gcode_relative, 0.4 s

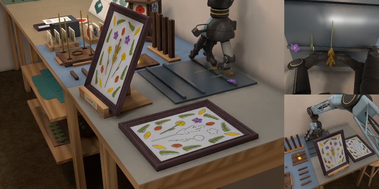R 934 118 25, -1 0 -100, -6 100 0, 18, tips 0 -23 158, 30 118 162, 0 18 160, -30 118 162. Camera 252 -1013 560, 30 85 -44, 93 -36 -4

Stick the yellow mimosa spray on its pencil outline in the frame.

G91 G1 X-16.5 Y-18.3 Z18.4 A0.2 B-0.2 C0.0 S14.2
